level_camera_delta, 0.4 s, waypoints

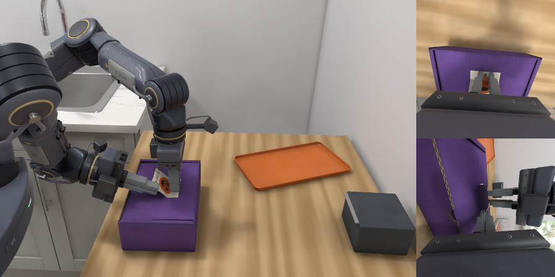R -121 495 669, 94 34 -2, 34 -94 -1, 0. L -74 504 696, 3 100 0, -3 0 -100, 13. Base. Camera 596, 0 48 88, 100 0 0

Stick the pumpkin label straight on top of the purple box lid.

R500499501500500500513 L500503500500501499500 B500500500
